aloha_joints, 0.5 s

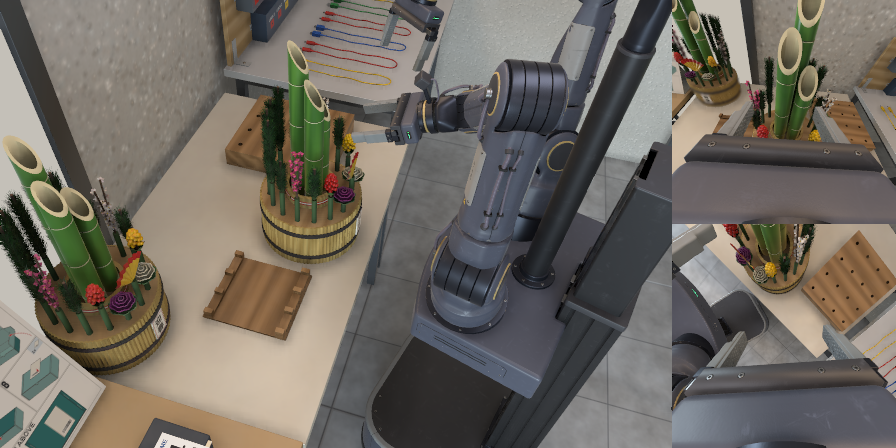R joints -45 7 -43 91 1 77 -65, 429 -206 422, 12 28 -95, 91 -41 0, 110. L joints -88 26 -27 125 -80 66 127, 388 22 390, 90 27 -35, 29 -96 1, 87. Torso joints 525. Base. Camera -61 873 1142, 34 -58 -74, -84 -54 3
[-1.534, 0.450, -0.473, 2.185, -1.398, 1.156, 2.221, 0.79, -0.786, 0.123, -0.746, 1.584, 0.015, 1.344, -1.128, 1.00, 0.525, 0.000, 0.000, 0.000]

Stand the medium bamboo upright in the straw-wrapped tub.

[-1.586, 0.307, -0.442, 2.082, -1.301, 1.283, 1.972, 1.00, -0.787, 0.122, -0.746, 1.584, 0.014, 1.344, -1.127, 1.00, 0.525, 0.000, 0.000, 0.000]
